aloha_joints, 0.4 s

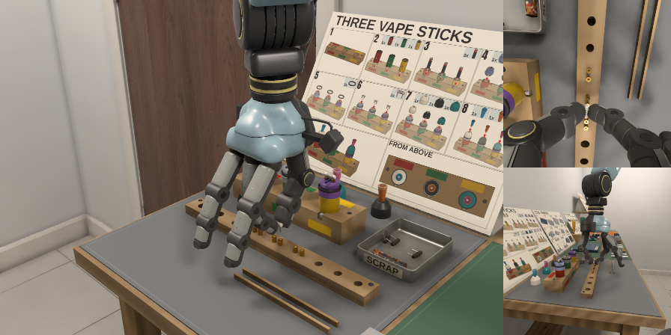R joints 26 45 50 123 -57 40 -122, 580 138 58, 1 1 -100, -99 -11 -1, 1, tips 0 -14 176, 30 107 170, 0 10 178, -30 107 170. Torso joints 499. Camera 145 -393 448, 54 73 -42, 79 -61 -3
[0.455, 0.784, 0.880, 2.144, -1.002, 0.694, -2.126, 0.00, 0.000, -0.014, 0.176, 0.030, 0.107, 0.170, 0.000, 0.010, 0.178, -0.030, 0.107, 0.170, 0.499]

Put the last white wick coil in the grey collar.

[0.410, 0.774, 0.921, 2.005, -0.873, 0.805, -2.089, 0.00, 0.000, -0.010, 0.174, 0.030, 0.106, 0.171, 0.000, 0.005, 0.175, -0.030, 0.105, 0.171, 0.499]
